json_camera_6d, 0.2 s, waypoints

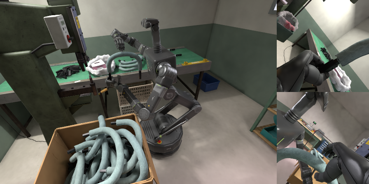R -136 -356 1129, 20 98 1, 23 -4 -97, 64, tips 15 7 124, 21 87 125, 4 86 125, -12 87 121, -27 86 110. L -266 -135 1244, -18 -56 81, 98 -15 11, 14, tips 19 -30 124, 20 -59 126, 4 -60 125, -12 -61 120, -28 -56 110. Base. Camera 1494, -7 -82 -57
{"right": {"position": [-0.136, -0.356, 1.129], "rotation": [0.953, -0.191, 0.234, 0.231, -0.040, -0.972], "gripper": 0.064, "thumb": [0.015, 0.007, 0.124], "index": [0.021, 0.087, 0.125], "middle": [0.004, 0.086, 0.125], "ring": [-0.012, 0.087, 0.121], "little": [-0.027, 0.086, 0.110]}, "left": {"position": [-0.266, -0.135, 1.244], "rotation": [-0.060, -0.816, -0.575, 0.983, -0.149, 0.110], "gripper": 0.014, "thumb": [0.019, -0.030, 0.124], "index": [0.020, -0.059, 0.126], "middle": [0.004, -0.060, 0.125], "ring": [-0.012, -0.061, 0.120], "little": [-0.028, -0.056, 0.110]}, "base": [0.000, 0.000, 0.000]}

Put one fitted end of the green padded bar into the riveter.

{"right": {"position": [-0.161, -0.364, 1.131], "rotation": [0.976, -0.155, 0.155, 0.159, 0.010, -0.987], "gripper": 0.064, "thumb": [0.015, 0.007, 0.124], "index": [0.021, 0.086, 0.125], "middle": [0.004, 0.086, 0.125], "ring": [-0.012, 0.087, 0.121], "little": [-0.027, 0.089, 0.109]}, "left": {"position": [-0.268, -0.133, 1.245], "rotation": [-0.070, -0.814, -0.576, 0.982, -0.159, 0.105], "gripper": 0.000, "thumb": [0.028, -0.074, 0.100], "index": [0.020, -0.035, 0.114], "middle": [0.005, -0.047, 0.118], "ring": [-0.012, -0.056, 0.118], "little": [-0.027, -0.057, 0.110]}, "base": [0.000, 0.000, 0.000]}
